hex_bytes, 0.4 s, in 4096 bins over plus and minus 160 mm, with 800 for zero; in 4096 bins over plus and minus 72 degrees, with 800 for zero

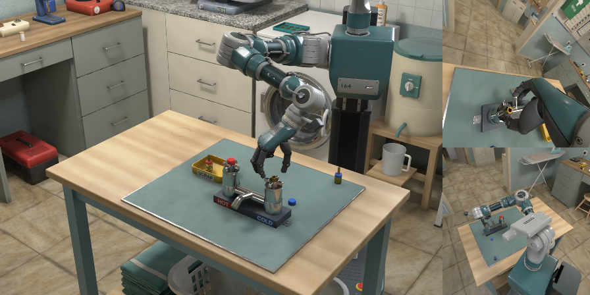R 132 831 1433, 1 100 1, -96 1 -28, 48, tips 15 16 124, 24 79 125, 6 78 125, -10 40 66, -21 39 59. Base. Camera 1001, -1 47 88, 100 1 0

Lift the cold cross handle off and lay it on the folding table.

80480393B8008008009017FF8497FA8007E67FA8007E67FA800800800800800800800800800
